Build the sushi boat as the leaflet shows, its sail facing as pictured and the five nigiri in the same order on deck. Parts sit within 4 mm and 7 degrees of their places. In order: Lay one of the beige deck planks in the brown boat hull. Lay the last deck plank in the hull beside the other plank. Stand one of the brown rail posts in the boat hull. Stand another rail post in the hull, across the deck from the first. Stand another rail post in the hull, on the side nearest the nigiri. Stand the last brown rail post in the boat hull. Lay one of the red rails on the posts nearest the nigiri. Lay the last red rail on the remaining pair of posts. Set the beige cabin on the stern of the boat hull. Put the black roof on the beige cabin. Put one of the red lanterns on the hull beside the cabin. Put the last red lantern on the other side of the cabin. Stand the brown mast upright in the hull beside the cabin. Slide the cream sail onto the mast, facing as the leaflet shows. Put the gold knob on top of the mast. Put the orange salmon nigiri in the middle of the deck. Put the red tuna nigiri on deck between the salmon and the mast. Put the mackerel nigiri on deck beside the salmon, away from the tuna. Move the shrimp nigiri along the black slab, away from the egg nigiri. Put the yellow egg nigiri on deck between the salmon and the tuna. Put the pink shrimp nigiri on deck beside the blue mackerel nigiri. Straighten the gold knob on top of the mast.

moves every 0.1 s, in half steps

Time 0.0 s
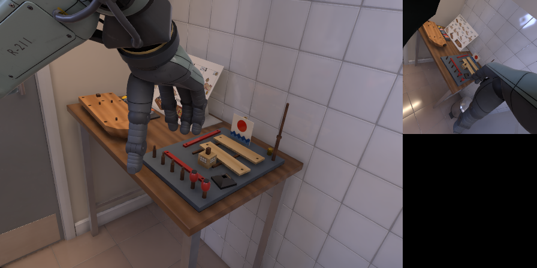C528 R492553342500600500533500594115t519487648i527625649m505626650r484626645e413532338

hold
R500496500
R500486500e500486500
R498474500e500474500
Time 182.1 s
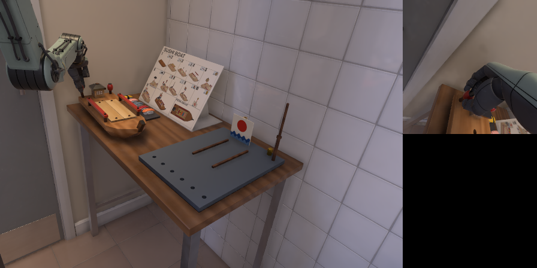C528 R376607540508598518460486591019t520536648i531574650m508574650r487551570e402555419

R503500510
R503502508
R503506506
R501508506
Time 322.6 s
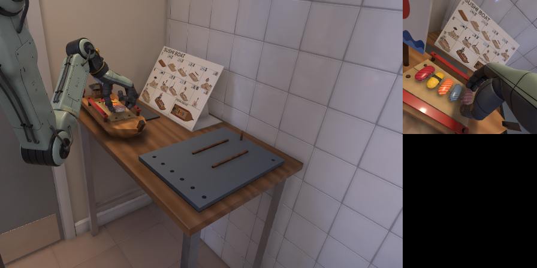C528 R431609501503600503578495563048t520522649i531589650m509589650r487550573e407603407

hold
hold
R500510500500502500500
R500520500
R500518500
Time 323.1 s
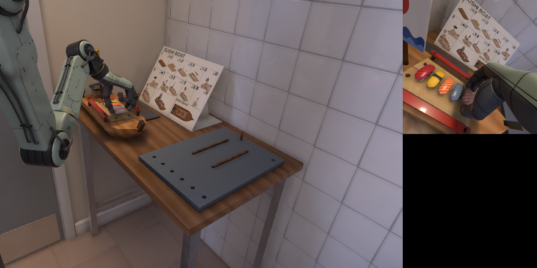C528 R431611501503600503578496562048t520522649i531589650m509589650r487550573e407604406

R500512500
hold
R500502500
hold
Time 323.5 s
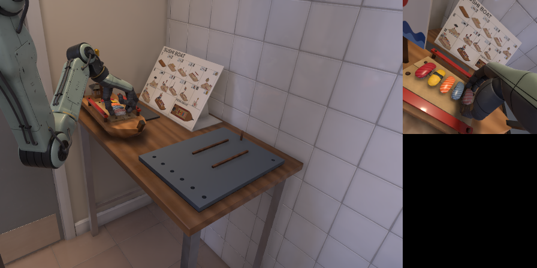C528 R431613501503600503578495562048t520522649i531589650m509589650r487550573e407604405

hold
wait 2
Rt501503500i500499500m500499500
Rt500501500
Rt500499500i500501500m500501500
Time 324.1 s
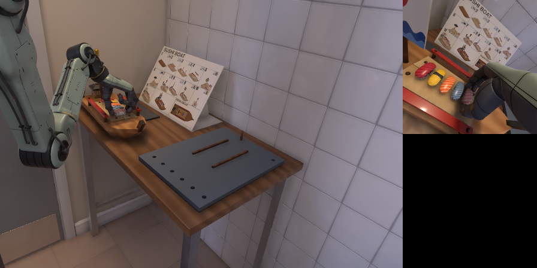C528 R431613501503600503578495562048t520522649i531589650m509589650r487550573e407604405

hold
Rt500499500i500501500m500501500
Rt500499500i500501500m500502500
Rt500497500i500503500m500503500
Rt500496500i500504500m500503500
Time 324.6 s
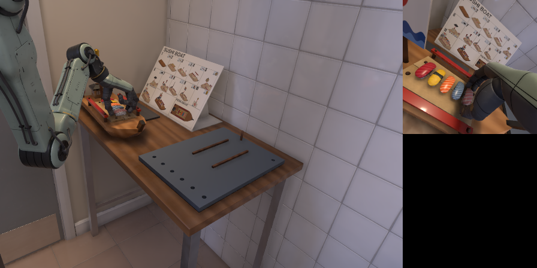C528 R431613501503600503578496562053t519520649i531591650m509592650r487550573e407604405

Rt500497500
Rt500499500i500502500m500502500r500499503
Rr500499505
Rr500499505
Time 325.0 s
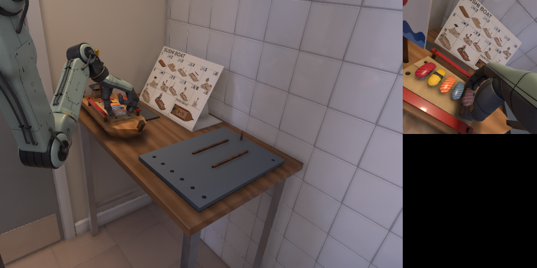C528 R431613501503600503578496562059t519517649i531594650m509595650r487549576e407604405

R498498500r500500503
R498484500r500500502
R500466500
R500456500
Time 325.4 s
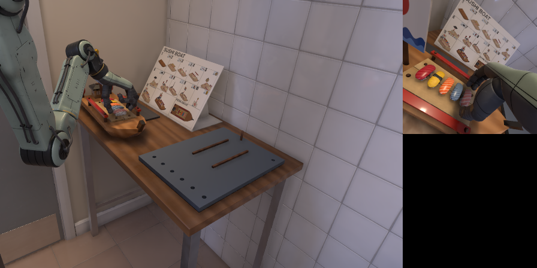C528 R431609501503600503578495562059t519517649i531594650m509595650r487548579e407603407

R500454500500496500500
R500452502498482500500
R501452508498470500500
R502456522500466500500
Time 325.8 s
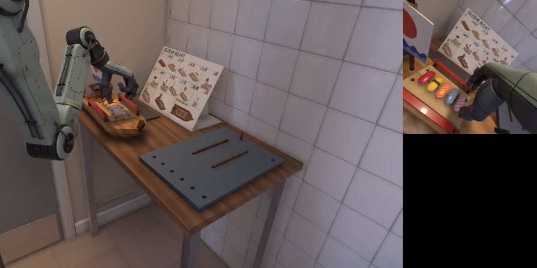C528 R430599502503600503570496572059t519517649i531594650m509595650r487548579e408602413

R503460534500466502500
R502466542498466502500
R502470546498464500500
R503470549500464500500
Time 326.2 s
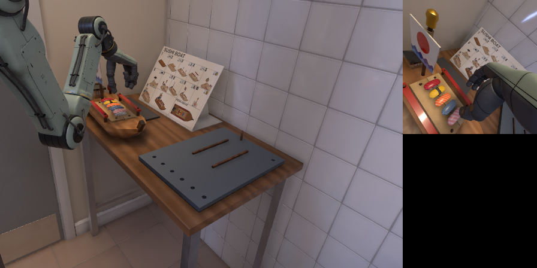C528 R431591511502600502548497588059t519517649i531594650m509595650r487548579e412598424

R504468547500466502500
R502468546500466502500
R501468548500466502500
R501468548500464500500
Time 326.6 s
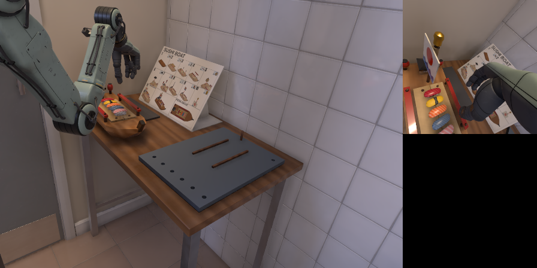C528 R431584522501600502522498597059t519517649i531594650m509595650r487548579e418591435

R502468546500464500500
R502468546500466502500
R504470547500466502500
R502472546500466500500
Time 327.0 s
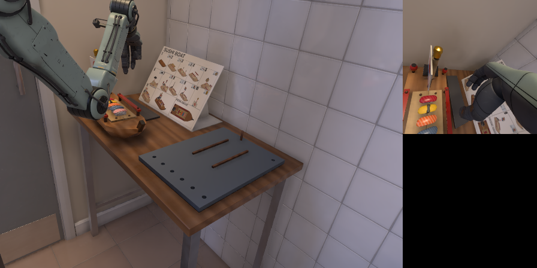C528 R432577533500600501494499600059t519517649i531594650m509595650r487548579e424583446

R502476542500466500500
R501492534500466500500
R502512522500466500500
R501524510500474500500
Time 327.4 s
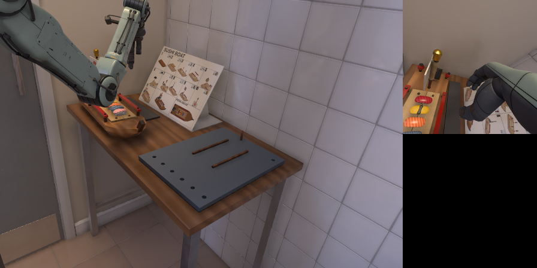C528 R432575540501600499468501595059t519517649i531594650m509595650r487548579e428575453

R500524504502484500500
R500516500502492502500
hold
R500500498500500500500
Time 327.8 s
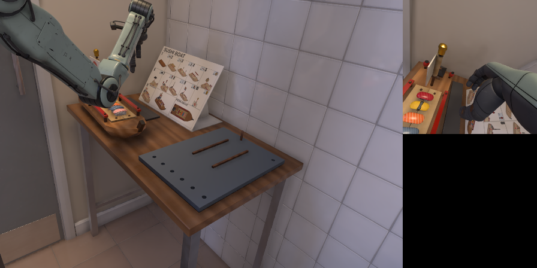C528 R432579541500600500460500592059t519517649i531594650m509595650r487548579e429576452

R500500500
hold
hold
hold
R500492498e500494500
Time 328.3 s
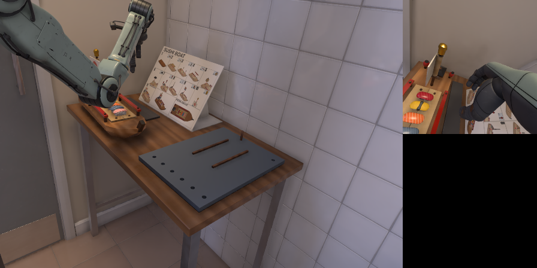C528 R432578541500600500460500592059t519517649i531594650m509595650r487548579e429576452

R500480498e500482500
R500468500e500468500
R500458500e500460500
R500450500e502454504
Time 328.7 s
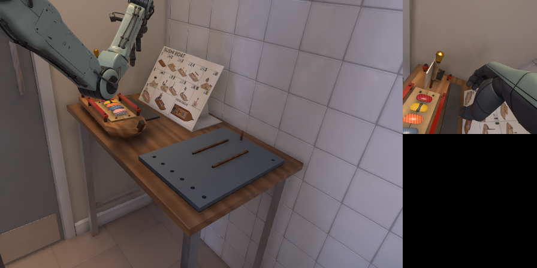C528 R432570541500600500460500592059t519517649i531594650m509595650r487548579e429570452

R500452500e502456504
R500458500e500460502
R500464500e500462498
R500460500e500460500
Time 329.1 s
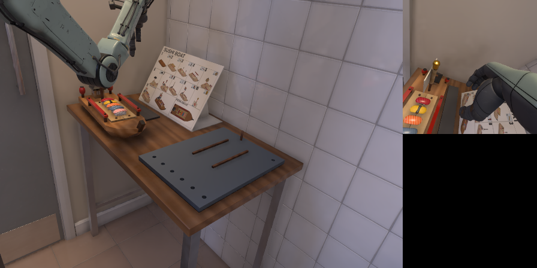C528 R432561541500600500460500592059t519517649i531594650m509595650r487548579e429560453

R500460498e500462500
R500462500e500462500
R500462500e500462500
R500462500e500462500
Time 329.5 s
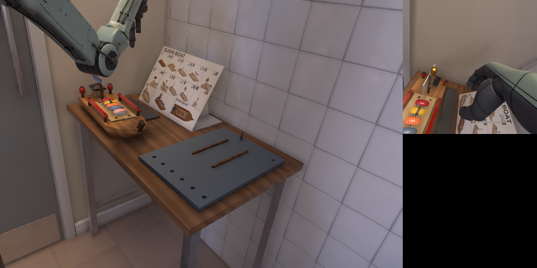C528 R432552541500600500460500592059t519517649i531594650m509595650r487548579e429551453

R500462500e500462500
R500462500e500462500
R500464500e500464498
R500468498e498464498
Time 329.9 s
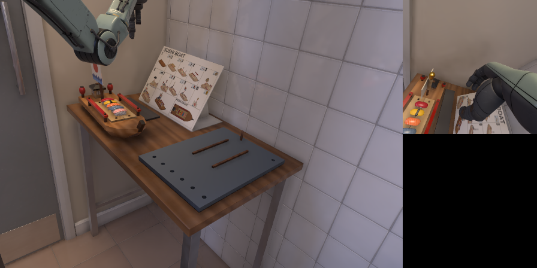C528 R432544541500600500460500592059t519517649i531594650m509595650r487548579e429543453

R500474498e499468494
R500486500e498480496
hold
hold
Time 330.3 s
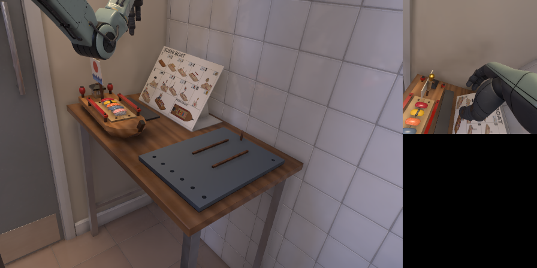C528 R432541541500600500460500592059t519517649i531594650m509595650r487548579e429538452

hold
hold
R496498498t500501500i500499500
R480502496500502500500t500504500i500496500m500496500
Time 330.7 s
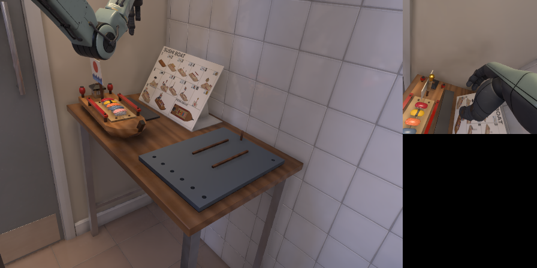C528 R431541541500600500461500592058t519518649i531594650m509595650r487548579e429539452

R460506494502506500500t500507500i500492500m500493500
R433510490504512500500t500510500i500490500m500490500
R413514486504516500500t500510500i500494500m500495500
R401516484502516502500t500503500i500495500m500495500
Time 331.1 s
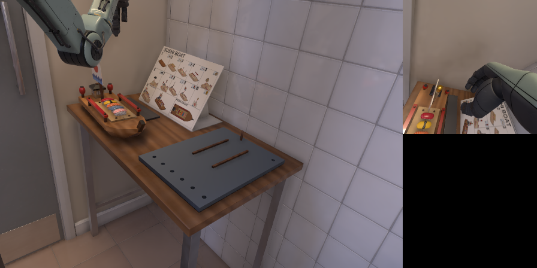C528 R415544538500600502470498595037t519528649i531584650m509585650r487548579e420544448

R401518484502516502500t500503500m500496500
R417528486504516500500i500497499m500498499
R439538490504514500500t500504499i500497499m500499499r500500497
R466538495502508502500t500501500i500501500m500499500r500500501
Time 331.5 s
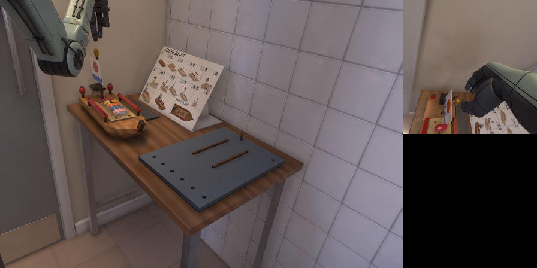C528 R398551536499600505481495598031t520531648i531580649m509582649r487548578e409551441

R490532499i500501500r500500501
R502520500
R502508500502500500500
hold
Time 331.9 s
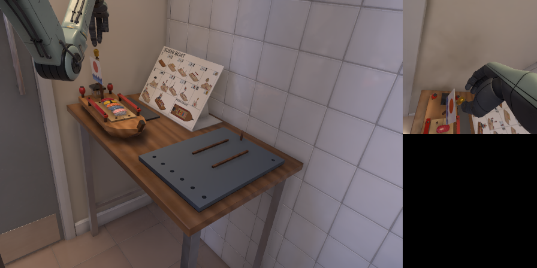C528 R398555536499600505481495598032t519530649i531581650m509581649r487548580e408553438

R498498498500500500500
hold
hold
R500516500
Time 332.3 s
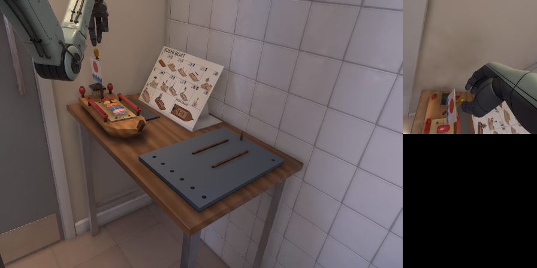C528 R398555536499600505481495598032t519530649i531581650m509581649r487548580e408553438

R500532500
R500536500
R500532500
R500528500
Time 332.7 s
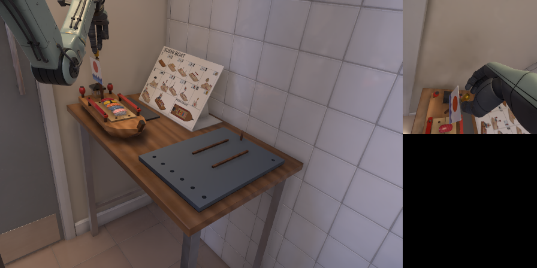C528 R398563536499600505481495598032t519530649i531581650m509581649r487548580e408555434

R500522500
R500514500
R500510500
hold
